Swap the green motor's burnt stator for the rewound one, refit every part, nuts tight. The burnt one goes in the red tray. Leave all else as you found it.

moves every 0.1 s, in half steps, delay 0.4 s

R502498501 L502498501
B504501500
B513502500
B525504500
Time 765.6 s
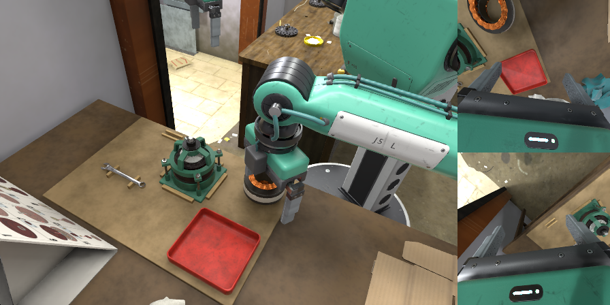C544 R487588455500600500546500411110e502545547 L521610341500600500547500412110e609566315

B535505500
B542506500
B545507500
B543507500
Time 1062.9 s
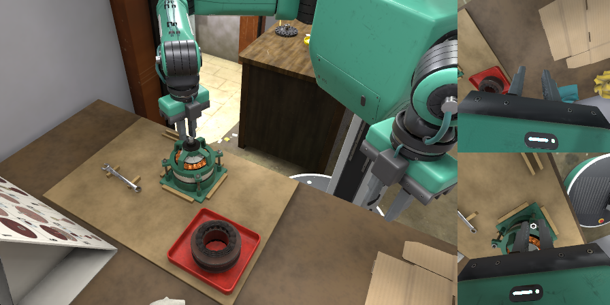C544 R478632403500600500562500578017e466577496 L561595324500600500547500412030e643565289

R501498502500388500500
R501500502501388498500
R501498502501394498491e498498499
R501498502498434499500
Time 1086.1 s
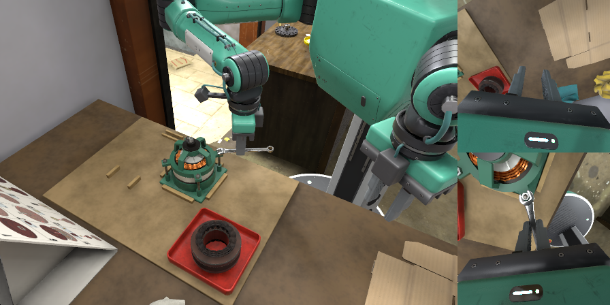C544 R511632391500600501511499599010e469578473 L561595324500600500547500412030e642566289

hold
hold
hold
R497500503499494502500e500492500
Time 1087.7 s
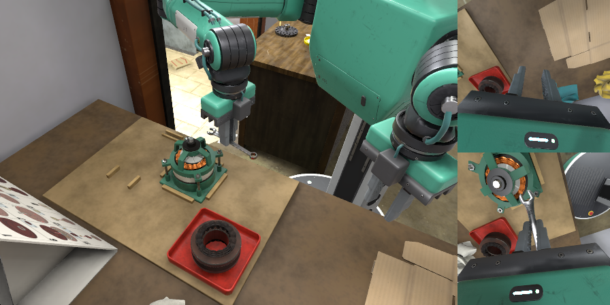C544 R498613381500600500576499565010e470568469 L561595324500600500547500412030e642565289

R418534467498552501500
R429552472498550501500
R444566477499548502500e509528471
R464568487499542502500
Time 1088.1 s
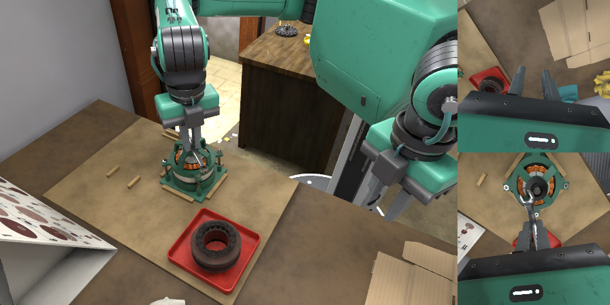C544 R481613373501600501594499535010e471567466 L561595324500600500547500412030e642565289

R483556495499532502500
R496532499499516502500
R501510502
hold
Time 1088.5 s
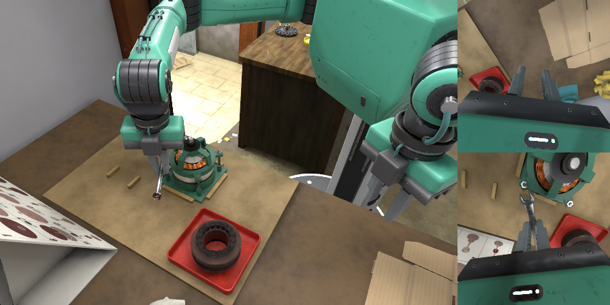C544 R467625367501600500600499498010e473572461 L561595324500600500547500412030e642565289

hold
hold
R503500505
R502502509
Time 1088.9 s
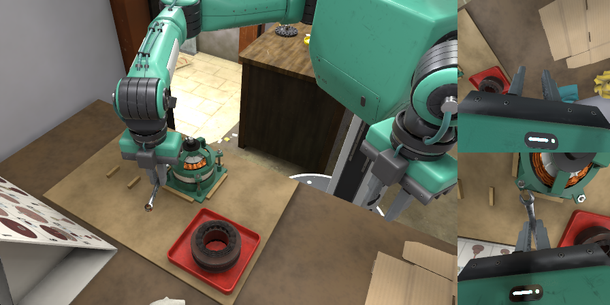C544 R465631366500600500599500487010e473576460 L561595324500600500547500412030e642565289

R500502513
R500502513
R500502513
R500500513
R500500513
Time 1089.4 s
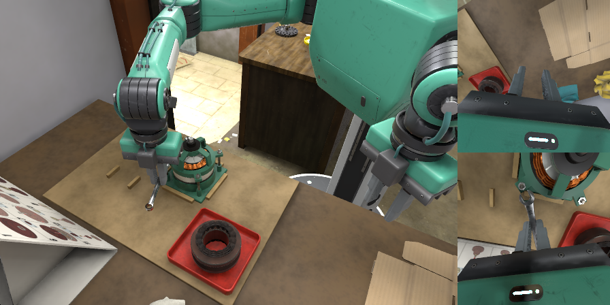C544 R465632367500600500599500487010e472576461 L561595324500600500547500412030e642565289

R500498513
hold
hold
hold
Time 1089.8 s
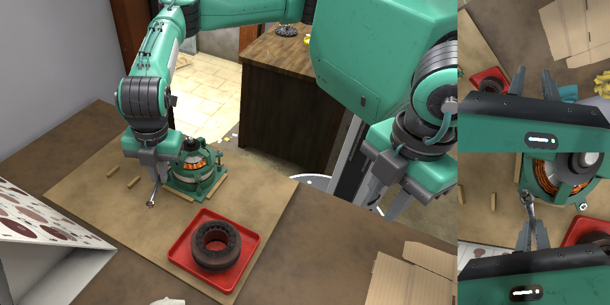C544 R465632370500600500599500487010e472577463 L561595324500600500547500412030e642565289

R491498503498524499500
R481498507498546499500
R478500510500556500500
R477500514500558500500e497498503
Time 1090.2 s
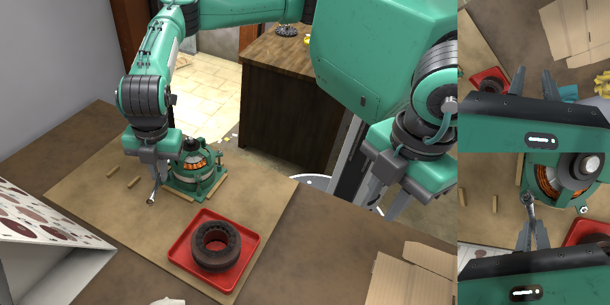C544 R465632370500600500599500487010e471577464 L561595324500600500547500412030e642565289

R478498516499560502500e497494510
R480498519499560502500e497498510
R480498523500560500500
R484498524500560500500
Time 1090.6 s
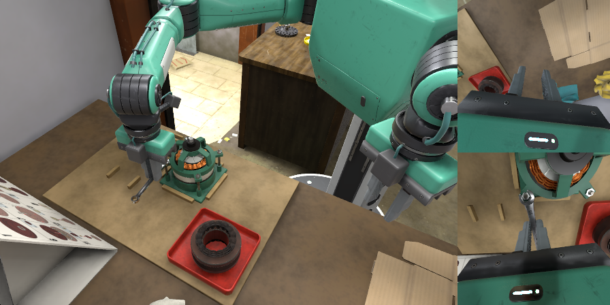C544 R460632372501600500587500451010e471577465 L561595324500600500547500412030e643565289

R486498527502560501500
R489498528502560501500
R493498529502560501500e495498517
R496498528500554500500e495496517
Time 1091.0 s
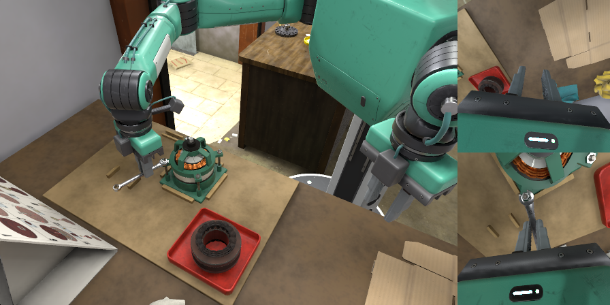C544 R456632375500600499558499418010e470577469 L561595324500600500547500412030e643565289

R500500521501534498500
R503500511502514499500
hold
hold
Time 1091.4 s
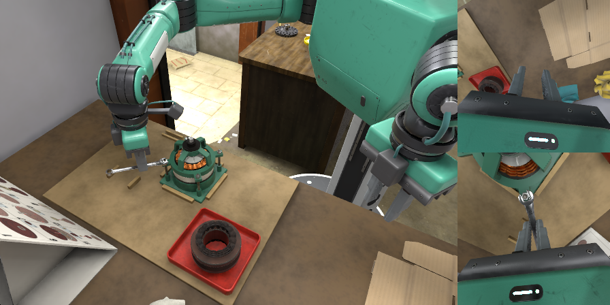C544 R453632380499600499519499402010e469576473 L561595324500600500547500412030e643565289

R504500516501520498500
R503500524501538498500
R505500526501544498500
R506498527502546499500
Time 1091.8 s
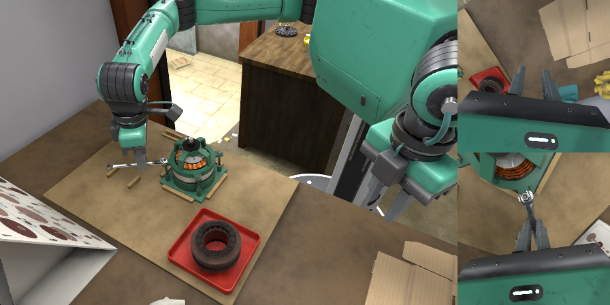C544 R453632380500600499515500401010e468576474 L561595324500600500547500412030e643565289

R509500526502546499500
R509498524502542499500e497498511
R509498517502528499500e498496506
hold
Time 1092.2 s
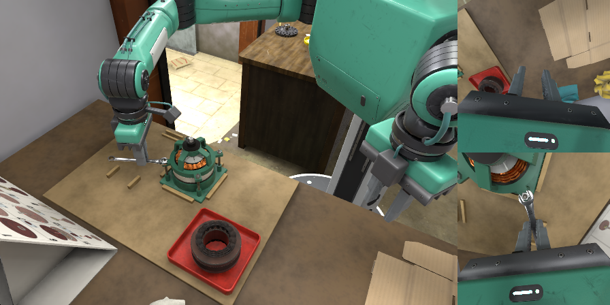C544 R453632384499600499485499401010e468577478 L561595324500600500547500412030e643565289

hold
hold
R506500502501492496500
R502498499501482496500
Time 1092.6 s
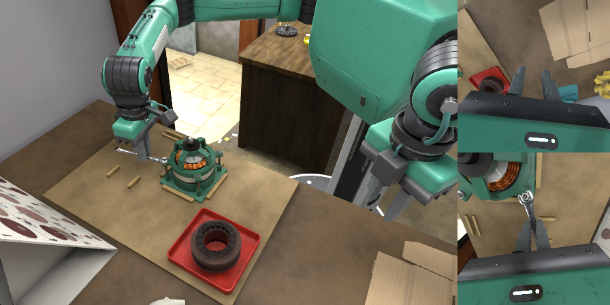C544 R453632387499600499467499405010e467576480 L561595324500600500547500412030e643565289

R494486498500486500500
R486476506500492500500
R477476528500486500500
R478486552500474500500
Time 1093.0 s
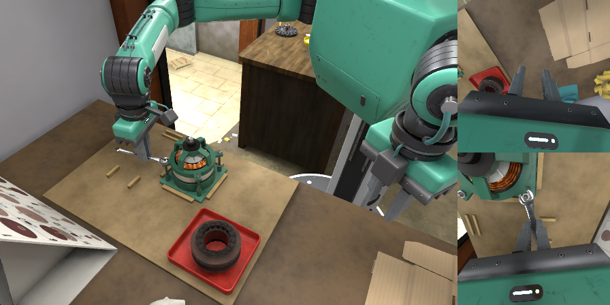C544 R454632386500600500473500404010e467577479 L561595324500600500547500412030e643565289

R508500569500466500500e492498567
R544510570500462500500
R559510541500466500500
R556508509501474498500
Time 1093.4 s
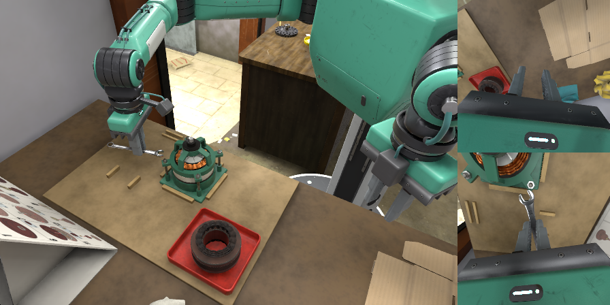C544 R449629392500600500485500401010e467575484 L561595324500600500547500412030e643565289

R535506496501486498500
R513500500500496500500
hold
hold
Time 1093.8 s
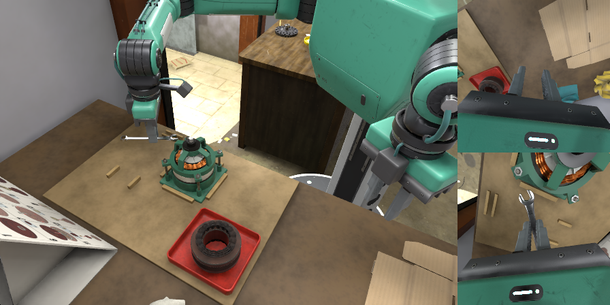C544 R460631400500600500510500400010e466576494 L561595324500600500547500412030e643565289

R501498502
R504502501500498500500
R506504500500496500500
R510504503
